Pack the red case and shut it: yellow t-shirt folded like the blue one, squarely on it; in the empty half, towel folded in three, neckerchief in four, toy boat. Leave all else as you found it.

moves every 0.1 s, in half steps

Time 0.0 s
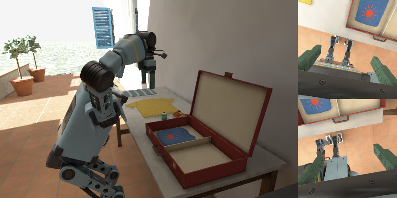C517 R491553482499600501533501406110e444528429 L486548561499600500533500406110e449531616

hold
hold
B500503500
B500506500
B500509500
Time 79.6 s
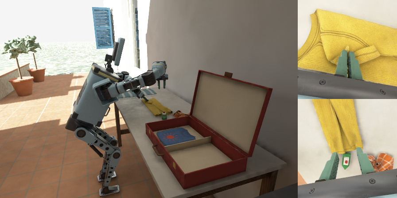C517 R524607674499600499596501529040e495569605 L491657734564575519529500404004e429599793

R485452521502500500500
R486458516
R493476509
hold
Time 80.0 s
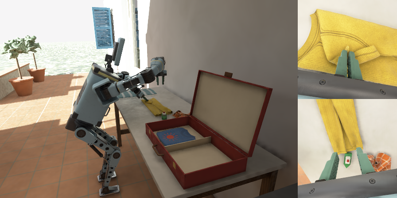C517 R522600677500600500596500529040e494565608 L491657734564575519529500404004e429599793

R500500500
R500500500
L498500500500500500508
R500504502
R500506502 L500500500500500500513
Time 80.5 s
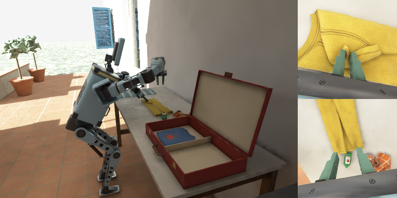C517 R522600678500600500596500529040e494565609 L491657734564575519529500404012e429599794

R501508504 L500500498
R501508504 L496500499500500500512
R501508504 L493498497
R501508504 L491496497500500500504
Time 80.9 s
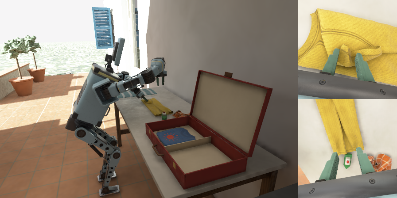C517 R522602678500600500596500529040e494566609 L490657734564575519529500404036e429599794

R501508504 L487492496
R501508504 L485486496
R501508504 L487478496499506504500
R501510504 L489470496498510511500
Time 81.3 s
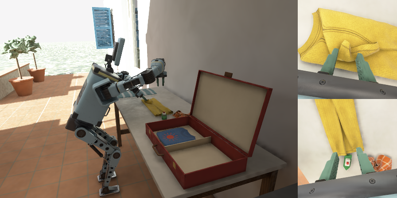C517 R522603679500600500596500529040e495567610 L488654733563575518527500404040e428598794

R501510506 L491464495498514512500
R501510506 L491464495496516515500
R501510506 L494466499497516517500e485462508
R501512504 L496468501499516516500
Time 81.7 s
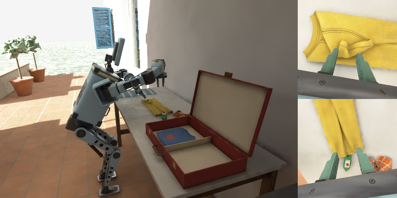C517 R522606680500600500596500529040e495568611 L486646732556582510517500401040e425591797

R501512504 L499468504500520514500
R501512506 L504470510502522514500
R501510506 L506474513502524512500
R501510506500500500497 L510476515504526512500
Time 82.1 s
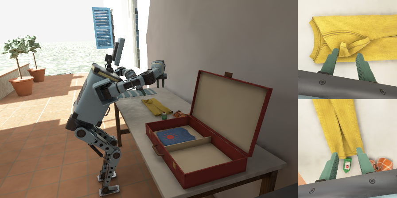C517 R523608681500600500596501529040e495569611 L486640734549587502501502400040e421586799

R501510506 L511476518504526514500
R501512506 L513476518504528514500
R501512506 L513476520506528513500
R501512506 L513476520506528513500
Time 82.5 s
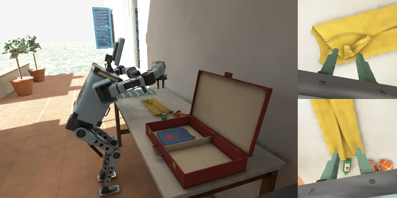C517 R523610683499600500596501529037e496570612 L489635738539592495480504402040e419583800

R501512506 L514476522506530513500
R501512506 L512476522504530514497e503480493
R501512506 L514474522505530515500e507482493
R501510506 L514474522506530515500
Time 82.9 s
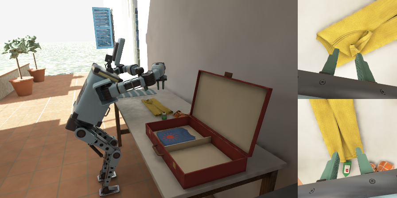C517 R523613684499600500596501529037e496572613 L491629742528596491459503409037e419579799

R501510506 L514476522506530513500
R501512504e501498506 L512476522506530513500
R501512504 L511478520506530513500
R501510504 L513480518506530513500
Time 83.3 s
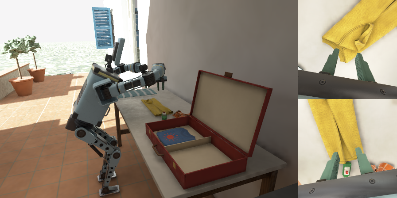C517 R523615685499600500596501529037e496572614 L494624747516598490439502421037e423577796

R501512506 L515484518506530511500
R501510506 L515486516507530507500
R501510506 L515492516507528505500
R499508504500500500497 L514494514507528505500
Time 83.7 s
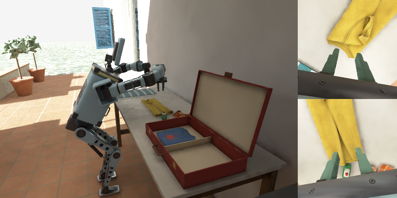C517 R523618686499600500596501529037e496573615 L497621750507599492423500436037e427576793

R501508504 L514496512507526505500
R501508504 L514496510507526503497
R501510504 L514496510507524503500
R499508504 L514496510507524503500e512488486
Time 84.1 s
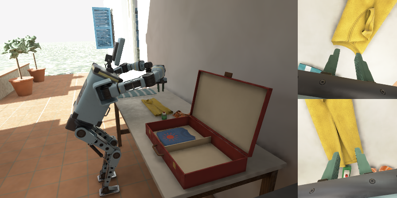C517 R523619687499600500596501529034e496574616 L500620753503600495412500452034e431576790

R501508504 L513496508507522503500e512490486
R501506504 L511496508506520501500
R501508504 L509498509504518501500
R501506504 L509496509504516501500
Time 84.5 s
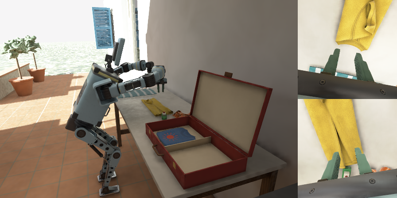C517 R523621688499600500596501529034e496575617 L502619755501600499406500466034e433575788

L507498505502510502500
hold
hold
hold
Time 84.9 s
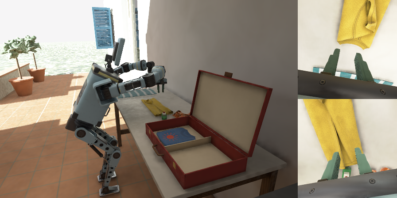C517 R523621688499600500596501529034e496575617 L503619755500600499404500471034e434575787

R497514505 L501516492
R491530509 L499530482
R490540512 L500540476
R490542512500498498497 L500542476500500500497
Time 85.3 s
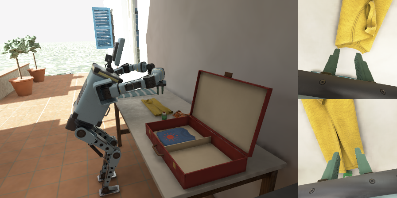C517 R522628690499600500596501529033e497578617 L503625751500600500404500471034e435577787

R488546512e503514506 L500546474
R486548514500500500500 L500550472
R486550516 L499552470e511516492
R486554516 L499554470
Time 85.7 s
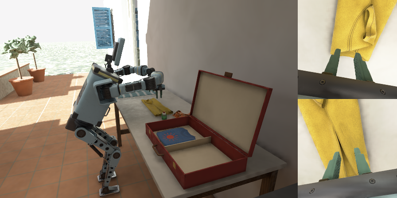C517 R519638693500600500596500529031e497582619 L503636745500600500404500471031e437581785

R486552514 L499554470
R488554514500500500497 L499554470500500500497
R492552511 L500554474
R493552507 L501554480
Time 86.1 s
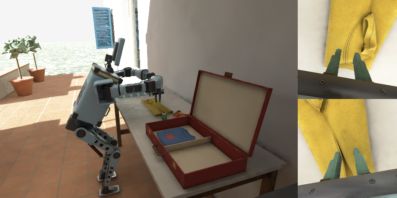C517 R517650696500600499596500529028e497589622 L503648739500600500404500471028e440587783

R495548505 L500552488
R496546503e499518504 L501548492e507516495
R500542500 L499544496
R500536500 L500538498
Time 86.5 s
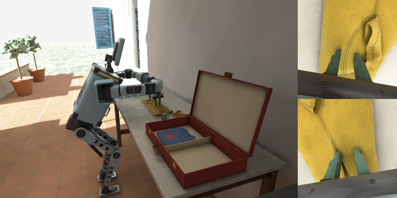C517 R516659696500600499596501529028e497593622 L503658738500600500404500471028e442591782

R500522500 L500524500
L500508500
hold
hold
hold
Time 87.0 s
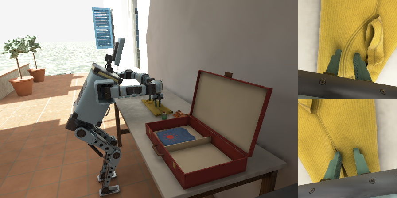C517 R516661696500600500596501529028e497595623 L503660738500600500404500471028e442593782

R500502500 L500502500
hold
R500504500 L500504500
R500506500 L500504500
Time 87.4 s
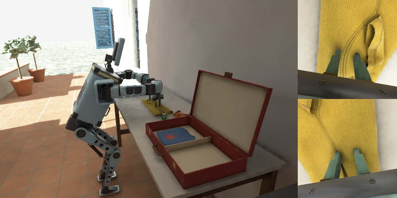C517 R516662696500600500596501528028e497595623 L503661738500600500404500471028e442593782

R500506500 L500506500
R500504500 L500506500
R500504500 L500506500
R500504500 L500504500
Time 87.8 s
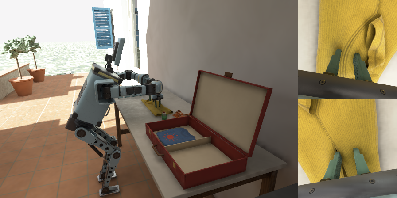C517 R516662696500600500596500528028e497596623 L503662738500600500404500471028e442594782

L500504500
R500504500 L500506500
hold
hold
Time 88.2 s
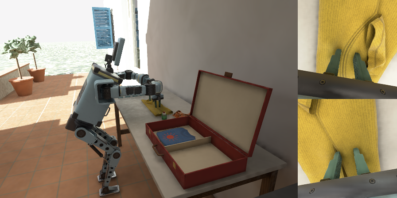C517 R516662696500600500596500529028e497596623 L503662738500600500404500471028e442594782

R500504500500500500495 L500502500500502500495
R502504500 L502502502
R502504500500500500494 L502504502500500500490
R504504501 L504504501
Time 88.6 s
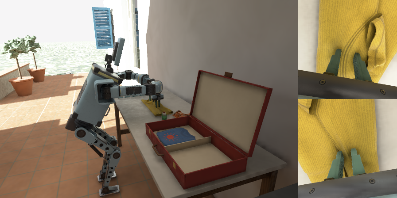C517 R516662696500600500596500529018e497596623 L503662738500600500404500471027e442594782

R506504501500500500495 L504504501500500500490
L504504501500500500490
R504506501500500500496 L504504501500500500491
R506506501 L506504501
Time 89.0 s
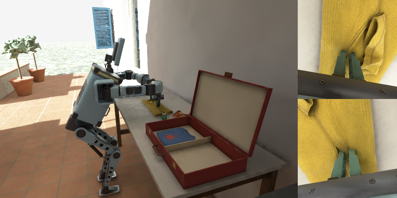C517 R517662697500600500596500528009e497596623 L504662738500600500404500471008e442594781

R504504501498500500497 L506504501500498500497
R504504501 L507506503
R504504501
R506506501 L504504501
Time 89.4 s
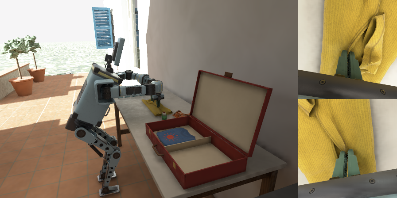C517 R518662697500600499596500528005e497596624 L505662738500600500404500471003e442594781

R506504501 L507504503
hold
R502506500 L502506502
R502506500
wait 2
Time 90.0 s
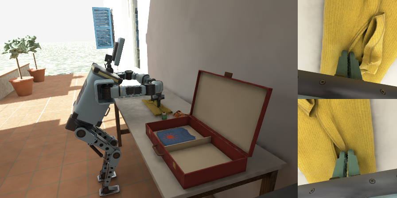C517 R518662697500600499596500528005e497596624 L506662739500600500404500471003e443594781

R504500501 L504500501
R506494501 L507494503
R509488503502498500500 L509488503
R509484503 L509484503500502502500
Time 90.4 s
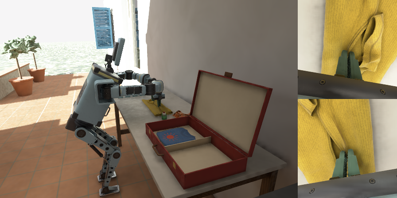C517 R520661697500600500596500529005e497596624 L507661739500600500404500471003e443594780

R508482501 L508482501
R507482503 L509482503
R507484503 L507484503
R506486501 L505486503
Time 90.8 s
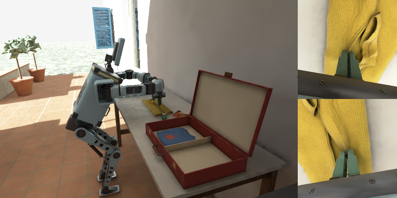C517 R521657698500600500596500529005e497594625 L508657740499600500404499472003e444592779

hold
L502498500
hold
hold
L500500500
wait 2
R502498502 L504498501
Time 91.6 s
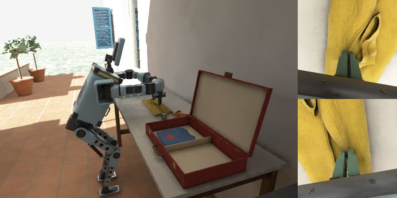C517 R522657698500600500596500529005e497594625 L509656740499600500404499472003e444592779

R507496503 L509496503
R511494504 L511494502
R511494504 L511494502
R511494504 L513494504
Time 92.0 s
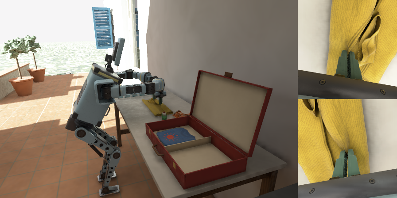C517 R524656698500600500596500529005e497593626 L511655740499600500404499472003e445592778

R511496504 L513496504
R515496504 L515496506
R515498504 L515498506
R517500503 L515500506
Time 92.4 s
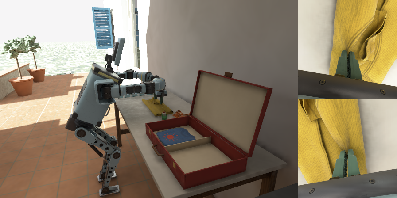C517 R526655699500600500596500529005e496593629 L514654741499600500404499471003e446592776

R517502505 L517502505
R517502505 L519502505
R517504503 L519502505
R517504503 L517502505
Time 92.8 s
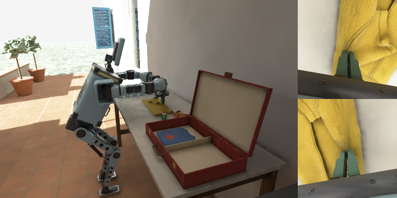C517 R530655700500600500596500529005e495594632 L518655742499600500404499472003e448593773

R517502505 L517504505
R515502506 L517504505
R513504504 L515504504
R507508503 L511506504
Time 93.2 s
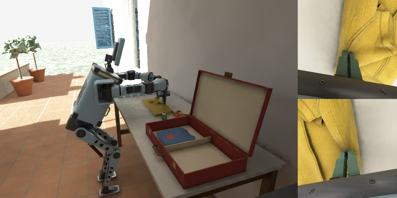C517 R533656702500600501596500529005e494595635 L521656743499600500404499472003e450594770

R502510500 L507508503
R498512498 L502510500
R493512497 L498512498
R491512497 L493512497
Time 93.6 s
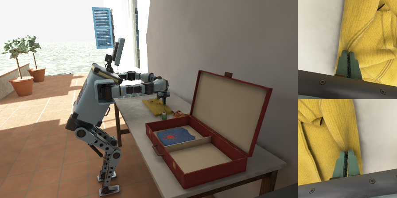C517 R533658701500600501596500529005e494596635 L522658743499600500404499472003e450595770

R493512497 L494512499e497498505
R493510497 L494512499
R494510499 L496510499
L496506499
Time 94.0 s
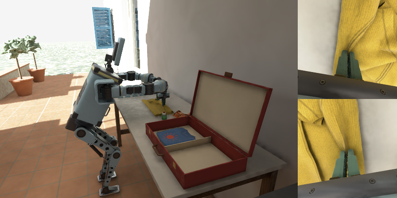C517 R531661701500600501596500529005e494597633 L520660743499600500404499472003e450595770

L498502500
R500500500
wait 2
R498500498500500500505 L498500498500500500507
R493500497500500500515 L494500499500500500516
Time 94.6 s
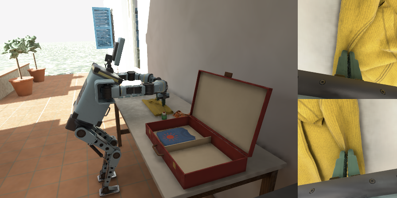C517 R531661701500600501596500529006e494598633 L520660743499600500404499472003e450595771

R491500497 L491500497
R489498498500500500509e503490491 L489500498500500500511
R489498498 L489498496
R491494497500500500504 L491494497500500500504
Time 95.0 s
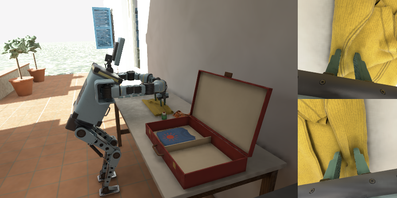C517 R529660700500600501596500529028e495596631 L518660742499600500404499472028e448595773

R491492497 L493490497
R493484497 L496482499
R493474495500506500500 L500474498500504500500
R492466491500510500500 L505466495500508500500
